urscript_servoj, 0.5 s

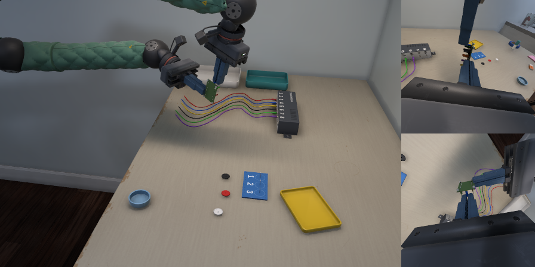R joints 110 -3 111 72 -107 -90 -62, 860 -618 187, 2 25 -97, 3 97 25, 3. L joints 71 -18 -67 47 -68 37 -57, 841 -577 147, -1 -97 -25, -100 1 0, 0. Torso joints 546. Camera 162 -1219 569, 62 59 -52, 69 -72 1
servoj([1.9158, -0.0598, 1.9396, 1.2591, -1.8746, -1.5778, -1.0760]) # right
rq_move(247) # right
servoj([1.2436, -0.3153, -1.1757, 0.8257, -1.1887, 0.6530, -0.9965]) # left
rq_move(254) # left
set_torso([0.546])

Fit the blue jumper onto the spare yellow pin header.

servoj([1.9106, -0.0533, 1.9390, 1.2379, -1.8733, -1.5816, -1.0627]) # right
rq_move(224) # right
servoj([1.2444, -0.3159, -1.1776, 0.8253, -1.1901, 0.6506, -0.9922]) # left
rq_move(255) # left
